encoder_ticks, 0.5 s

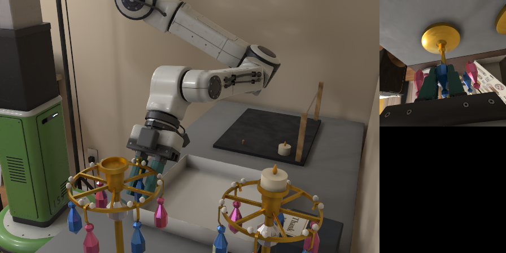R joints -6 64 94 116 -57 -60 -12, 504 -441 967, -10 -62 -78, 99 -16 0, 23. Torso joints 485. Base. Camera 758 -1019 1367, -24 89 -39, 96 27 1
1981,2773,3116,3371,1398,1365,1912,23,485,0,0,2048

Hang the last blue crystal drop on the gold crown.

1977,2764,3127,3365,1408,1373,1918,17,485,0,0,2048
